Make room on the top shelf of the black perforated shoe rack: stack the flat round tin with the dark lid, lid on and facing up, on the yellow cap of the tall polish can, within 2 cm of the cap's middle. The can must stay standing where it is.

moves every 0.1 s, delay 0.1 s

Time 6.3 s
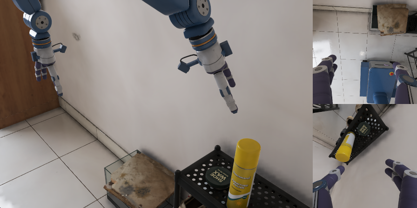C532 R545602419547588496507500600095t500443645i512556647m488556647e455509380 L404640502500600500565500424126t500575645i512426647m488426647e373508476

R497511496e502543506 L499512499e502529502
R497506496e502537506 L498508499e502524502
Re502532506
hold
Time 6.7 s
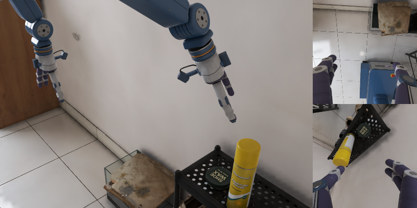C532 R545608419547588496507500600095t500443645i512556647m488556647e455516379 L404645502500600500565500424126t500575645i512426647m488426647e373514476

hold
hold
hold
R496499496
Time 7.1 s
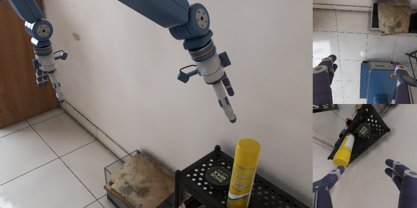C532 R545608419547588496507500600095t500443645i512556647m488556647e455516379 L404645502500600500565500424126t500575645i512426647m488426647e373514476

R496502496e503531507 L499503499e503519502
R497508496e503537507 L499508499e503525502
R497515496e503544507 L499515498e503531502
R497519497e502547507 L499520499e503536502
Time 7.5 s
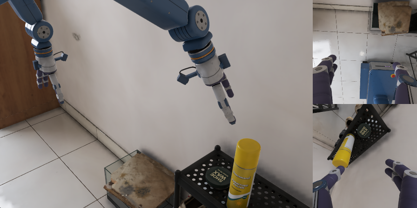C532 R545610419547588496507500600095t500443645i512556647m488556647e455518379 L404647502500600500565500424126t500575645i512426647m488426647e373516476

R497524497e503551507 L499525499e503541502
R496523497e503551507 L499525499e503540503
R496521496e502549506 L499522499e503538502
R497519496e502548506 L499519499e502536502
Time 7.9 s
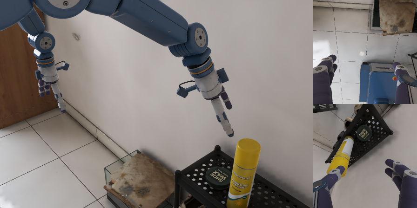C532 R545619419547588496507500600095t500443645i512556647m488556647e455527380 L404657502500600500565500424126t500575645i512426647m488426647e373525476

R497519496e502548506 L499519499e502535502
R497519496e502547506 L499520499e503536502
R497518497e502545506 L499519499e502535502
R497517497e502545506 L499518499e502534502
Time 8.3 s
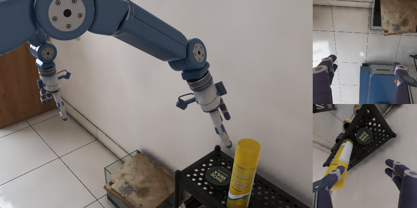C532 R545628419547588496507500600095t500443645i512556647m488556647e455536380 L404666502500600500565500424126t500575645i512426647m488426647e373534476

R496515496e502543506 L499516499e502532502
R496515496e502543505 L499515499e502531502
R496518496e502546505 L498518499e502534502
R497521497e502549506 L499522499e502537502
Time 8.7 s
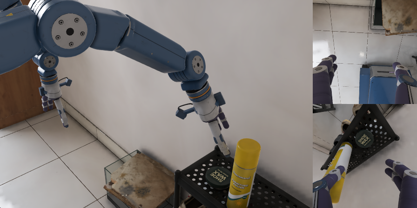C532 R545635419547588496507500600095t500443645i512556647m488556647e455543380 L404673502500600500565500424126t500575645i512426647m488426647e373541476

R498521497e502548506 L499522499e503537502
R497518497e502545506 L499519499e503534502
R496516497e502542505 L499516500e502532502
R496516497e502543505 L499517499e502533502
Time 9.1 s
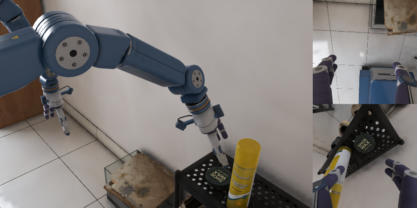C532 R545644419547588496507500600095t500443645i512556647m488556647e455553380 L404682502500600500565500424126t500575645i512426647m488426647e373550476

R497518497e502544505 L499518499e502533502
R497516497e502542505 L499517499e502532502
R497515496e502542505 L499516499e502531502
R497510497e501538504 L499511499e501527501
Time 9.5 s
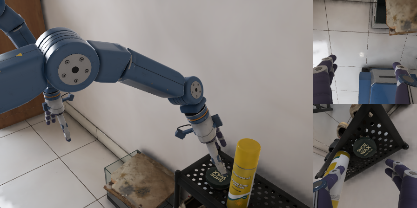C532 R545652419547588496507500600095t500443645i512556647m488556647e455560380 L404690502500600500565500424126t500575645i512426647m488426647e373558476

R497505497 L499506499
hold
R497498497
hold
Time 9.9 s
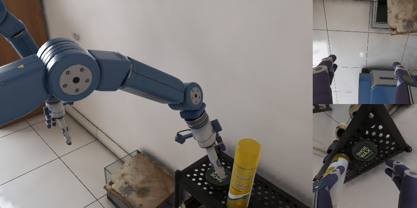C532 R545655419547588496507500600095t500443645i512556647m488556647e455564380 L404693502500600500565500424126t500575645i512426647m488426647e373561476

hold
R497500497t500502500i500499500m500499500
R496505497t500506500i500497500m500497500
R496512497t500511501i500493501m500493501
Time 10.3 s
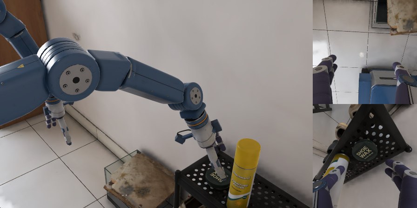C532 R545655419547588496507500600095t500444645i512556647m488556647e455564380 L404693502500600500565500424126t500575645i512426647m488426647e373561476

R497520498t500504501i500497501m500497501
R497524498t500510500i500492500m500492500
R496524497500500500500t500494499i500502499m500502499
R496518497
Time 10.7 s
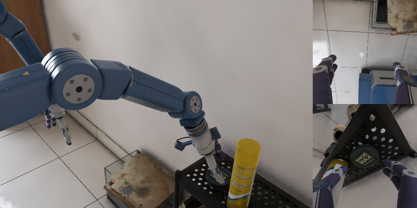C532 R545663419547588496507500600081t500452646i512550647m488550647e456571381 L404693502500600500565500424126t500575645i512426647m488426647e373562476

R495513497
R495509496t500497500i500502500m500502500
R496503496
hold
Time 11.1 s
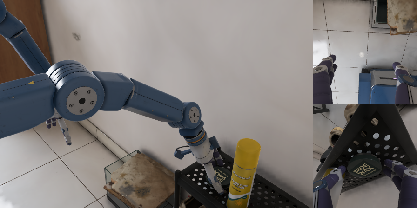C532 R545670420547588496507500600089t500446645i512552646m488553646e456577382 L404693502500600500565500424126t500575645i512426647m488426647e373562476

hold
Rt500507500i500494500m500495500
hold
Rm500495500
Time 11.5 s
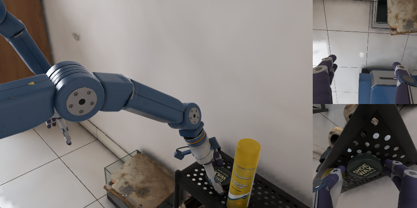C532 R545670420547588497507500600088t500447646i512552646m488552646e456577382 L404693502500600500565500424126t500575645i512426647m488426647e373562476

Ri500494500m500495500
Ri500494501m500495500
Rt500501500i500494501m500495500
Rt500502500i500494501m500495500
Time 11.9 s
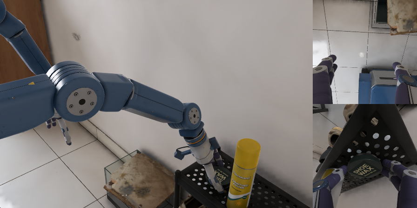C532 R545670420547588497507500600078t500452645i512548646m488546646e456577382 L404693502500600500565500424126t500575645i512426647m488426647e373562476

Rt500503500m500495500
Rt500499500i500495500m500500501
Ri500495500
Ri500495500
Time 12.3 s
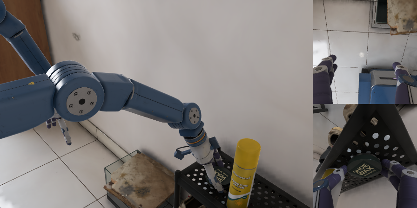C532 R545670420547588497507499600076t500452645i512546647m488544647e456577382 L404693502500600500565500424126t500575645i512426647m488426647e373562476

Ri500495500m500500499
Ri500495500m500501499
Ri500495500
Ri500495500
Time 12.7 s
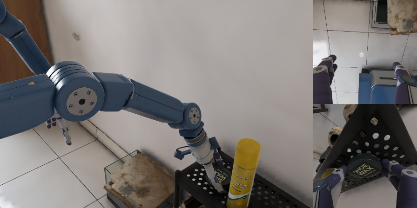C532 R545670420547588497507500600076t500451645i512544646m488544647e456577382 L404693502500600500565500424126t500575645i512426647m488426647e373562476

Rt500502500i500499500m500499500
Rt500509500i500494500m500494500
Rt500515499i500489500m500489500
R495498495t500518498i500485499m500486499
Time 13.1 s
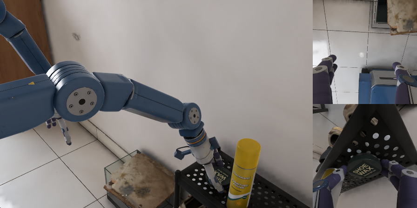C532 R545670420547588497507500600074t500453645i512544646m488544646e456577382 L404693502500600500565500424126t500575645i512426647m488426647e373562476

R496490496
R496480496t500518498i500483498m500485498
R497465497
R497455496
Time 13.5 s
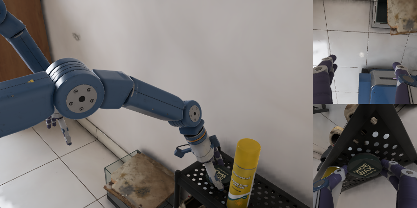C532 R545667420547588497507500600071t500455645i512543646m488542646e456574381 L404693502500600500565500424126t500575645i512426647m488426647e373562476

R497449497
R497447497
R497447497
R498446497
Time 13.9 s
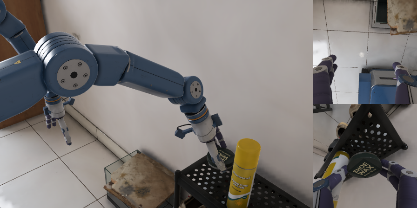C532 R545649420547588497507500600070t500454645i512543646m488542646e454560379 L404693502500600500565500424126t500575645i512426647m488426647e373562476

R497448497
R497449497
R497448497
R498449494
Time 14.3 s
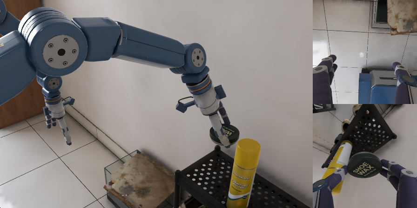C532 R545627419547588496507500600070t500454645i512543646m488542646e451548376 L404693502500600500565500424126t500575645i512426647m488426647e373562476

R502454484
R507462472
R511477460
R514491454
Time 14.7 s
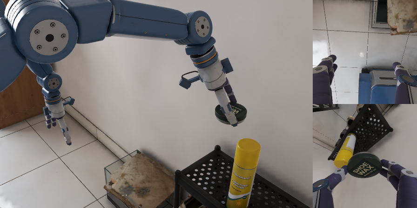C532 R547609415547588497507500600070t500454645i512543646m488542646e449541371 L404693502500600500565500424126t500575645i512426647m488426647e373562476

R512505458
R510512465
R504515478
R500515488
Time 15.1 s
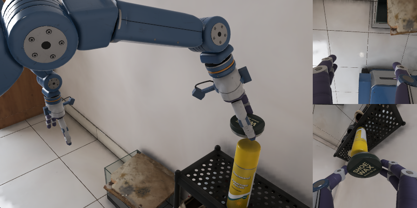C532 R553609399547588497507500600070t500454645i512543646m488542646e452540361 L404693502500600500565500424126t500575645i512426647m488426647e373562476

R498509495
hold
hold
hold
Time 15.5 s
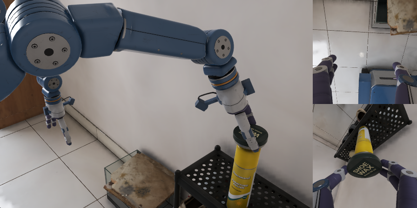C532 R554613396547588496507500600070t500454645i512543646m488542646e454541360 L404693502500600500565500424126t500575645i512426647m488426647e373562476

hold
R496499498
hold
R497499498
hold
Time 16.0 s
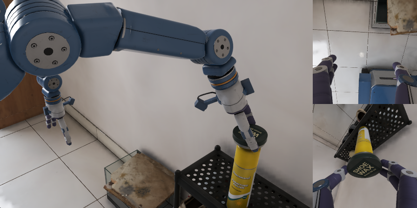C532 R554613396547588496507500600070t500454645i512543646m488542646e454541360 L404693502500600500565500424126t500575645i512426647m488426647e373562476

R497499498
hold
R497499497501500500500
R497500496502500501500
R498502496502501502500
